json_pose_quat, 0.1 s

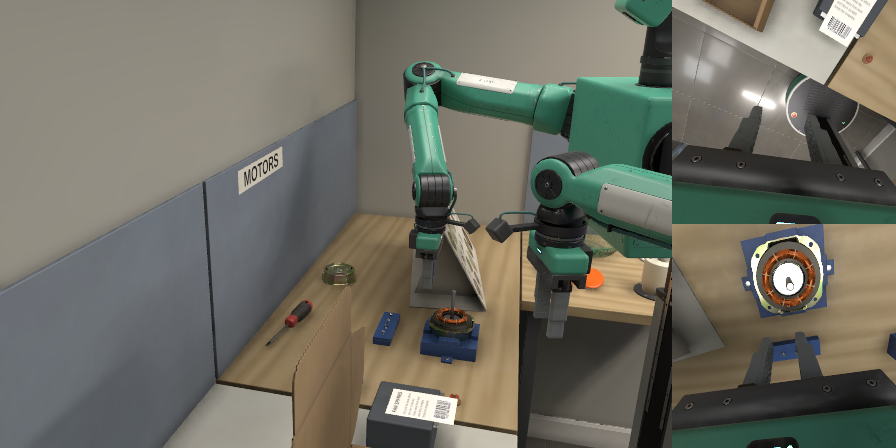R 441 -111 985, 0 0 -100, 28 96 0, 27. L 346 370 1139, 0 0 -100, 0 -100 0, 51. Base. Camera 660 1187 1563, -1 -95 -32, -100 1 0
{"right": {"position": [0.441, -0.111, 0.985], "rotation": [0.002, -0.141, -0.990, 0.000], "gripper": 0.027}, "left": {"position": [0.346, 0.370, 1.139], "rotation": [0.000, 1.000, 0.000, 0.000], "gripper": 0.051}, "base": [0.000, 0.000, 0.000]}

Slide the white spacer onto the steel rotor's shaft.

{"right": {"position": [0.485, -0.139, 0.970], "rotation": [0.001, -0.141, -0.990, 0.001]}, "left": {"position": [0.346, 0.370, 1.138]}}
